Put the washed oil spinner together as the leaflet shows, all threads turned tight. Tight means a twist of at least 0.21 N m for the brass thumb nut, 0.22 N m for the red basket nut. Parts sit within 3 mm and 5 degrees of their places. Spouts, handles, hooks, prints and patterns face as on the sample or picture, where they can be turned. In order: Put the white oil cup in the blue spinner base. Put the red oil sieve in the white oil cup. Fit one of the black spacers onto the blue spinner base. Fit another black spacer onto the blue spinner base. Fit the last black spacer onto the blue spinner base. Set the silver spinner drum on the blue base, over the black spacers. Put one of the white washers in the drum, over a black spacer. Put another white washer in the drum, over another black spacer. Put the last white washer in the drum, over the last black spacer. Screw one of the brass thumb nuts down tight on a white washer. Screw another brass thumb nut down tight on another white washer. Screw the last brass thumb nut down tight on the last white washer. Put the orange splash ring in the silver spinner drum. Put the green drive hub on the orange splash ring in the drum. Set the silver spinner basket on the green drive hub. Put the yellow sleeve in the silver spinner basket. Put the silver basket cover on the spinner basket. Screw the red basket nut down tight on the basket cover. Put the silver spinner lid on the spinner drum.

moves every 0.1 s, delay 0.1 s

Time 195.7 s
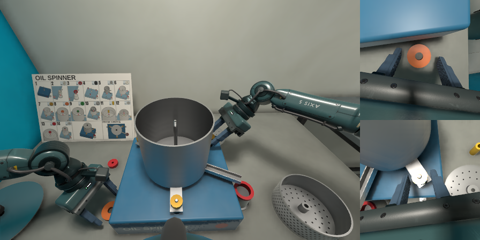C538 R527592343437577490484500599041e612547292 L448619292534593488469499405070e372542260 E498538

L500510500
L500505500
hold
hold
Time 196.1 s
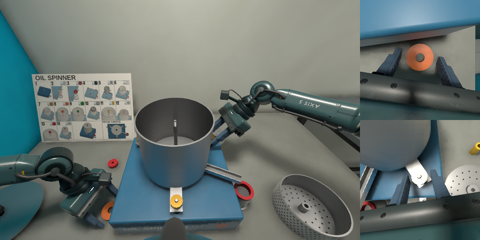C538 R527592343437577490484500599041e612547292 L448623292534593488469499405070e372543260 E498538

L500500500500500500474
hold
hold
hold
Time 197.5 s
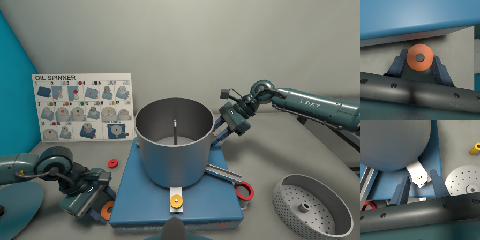C538 R527590343437577490484500599041e612546292 L448620292534593488469499405049e372542259 E498538

R512476491500499497500 L500462500
R524487482501499496500 L500453500
R537502474501499495500 L500449500
R543510470501499495500 L500447500e498483492
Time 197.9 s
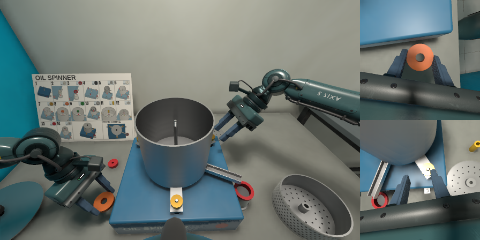C538 R537585336441580491484500599041e619542285 L448602293534593488469499405049e370538255 E498538

R544511469500499495500 L501447499
R543512469500499495500e524498460 L500447499
R543511469501498495500e521496459 L500447500
R544511469501498495500 L500447501
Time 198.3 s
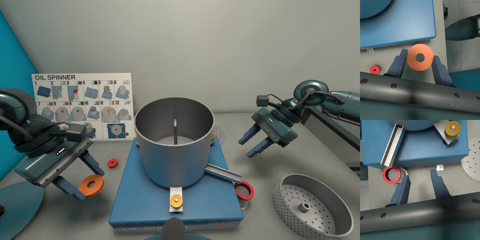C538 R553589325446584491483500598041e627542273 L448582292534593488469499405049e370533253 E498538

R544511469500499495500 L502447501
R543511469500499495500 L506449504
R543511469500499495500 L512452509
R544511469501499495500 L524462518
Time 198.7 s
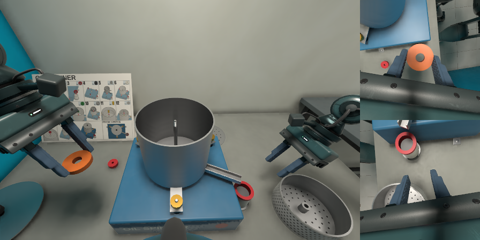C538 R571594312452587491481500598041e634542254 L449560294533594488469499405049e372526256 E498538

R543511470501498495500 L533473526
R540511472500498495500 L539483531e531475538
R535510475500499496500 L541488533
R523511483500500497500 L542490533
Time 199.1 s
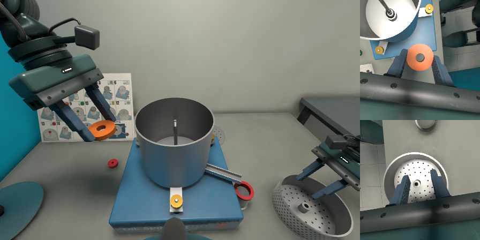C538 R590598298459591491479500598041e636540232 L465549307533594487469498405049e386513274 E498538

R511511492500500498500 L541491533
R504507498 L540493532
L539497531e539489526
L532509525e530497521
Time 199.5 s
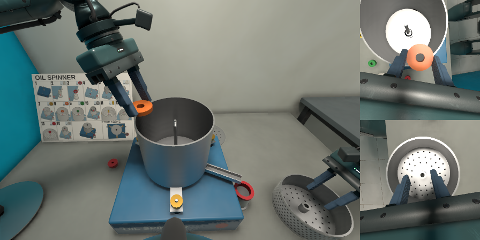C538 R593601296460591492479500598041e635540230 L482546320533594487469498405049e402508287 E498538

L522522518e519505516
L510524509
L504518503
L500509501
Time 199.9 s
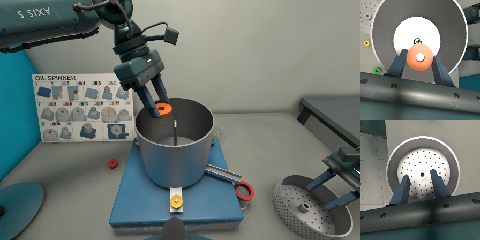C538 R593602296460591491479500598041e636540230 L488553325533594488469499405049e407510292 E498538

L499503500
hold
hold
L504500499
L509501497
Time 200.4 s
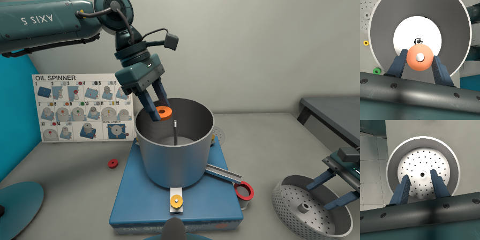C538 R593602296460591492479500598041e636540230 L488555325533594488469499405049e406511292 E498538

L515502495
L518502494
L516502495
L512502497
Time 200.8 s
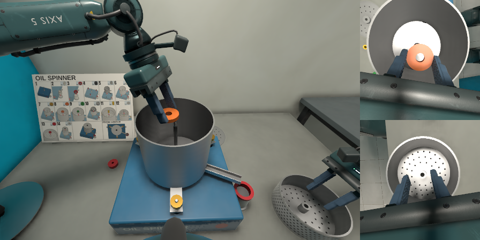C538 R593602296460591492479500598041e635540230 L495556323533594488469499405049e411510294 E498538

L506503499
L502505500
L500509500
L500512500
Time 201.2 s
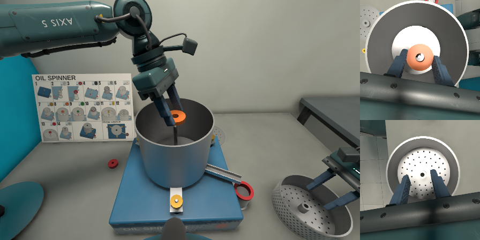C538 R593602296460591492479500598041e635540230 L497557323533594488469499405049e412511295 E498538

L500514500
L500516500
L499521500
L499525500e498508502
